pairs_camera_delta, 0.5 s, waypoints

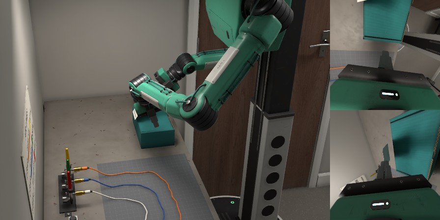R -63 -61 2047, -74 65 20, 65 60 47, 0. L -38 56 1946, 26 73 63, 94 -35 1, 0. Base. Camera 1966, 1 -87 -49

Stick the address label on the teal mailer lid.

R: position x=+24 y=+7 z=+0 rotation rx=+0.0 ry=-1.3 rz=-0.8 grip=+1 | L: position x=+0 y=+0 z=+0 rotation rx=-0.2 ry=-0.2 rz=+0.1 | base forward=+0 left=+0 turn_left=+0.0
